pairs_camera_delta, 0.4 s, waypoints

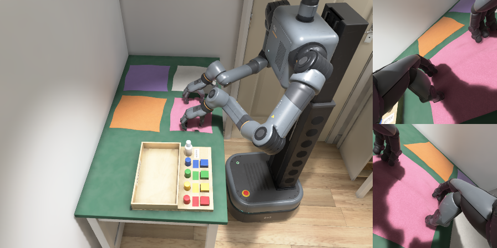R 42 -125 1555, 0 70 72, -100 -3 3, 56, tips 17 11 124, 27 83 125, 6 83 125, -16 83 121. L 34 -2 1436, -1 69 72, 100 4 -3, 55, tips 16 -11 124, 27 -82 125, 6 -83 125, -16 -83 121. Base. Camera 1051, 0 -69 -72

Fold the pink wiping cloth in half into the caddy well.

R: position x=+0 y=+2 z=+2 grip=+1 thumb thumb_x=+0 thumb_y=-1 thumb_z=+0 index index_x=+0 index_y=+0 index_z=+0 middle middle_x=+0 middle_y=+0 middle_z=+0 ring ring_x=+0 ring_y=+0 ring_z=+0 | L: position x=+0 y=+2 z=+2 grip=+1 thumb thumb_x=+0 thumb_y=+0 thumb_z=+0 index index_x=+0 index_y=+0 index_z=+0 middle middle_x=+0 middle_y=+0 middle_z=+0 ring ring_x=+0 ring_y=+0 ring_z=+0 | base forward=+0 left=+0 turn_left=+0.0
